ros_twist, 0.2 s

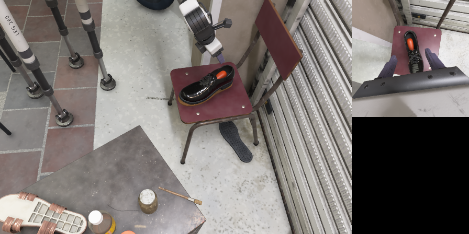R 747 288 607, 17 45 -88, 94 -35 0, 75. Camera 1094 -413 1388, -31 42 -86, 77 63 3

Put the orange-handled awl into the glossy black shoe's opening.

twist: {linear: {x: -0.020, y: -0.058, z: 0.075}, angular: {x: -0.25, y: 0.08, z: -0.01}}
gripper: {position: 0.080}
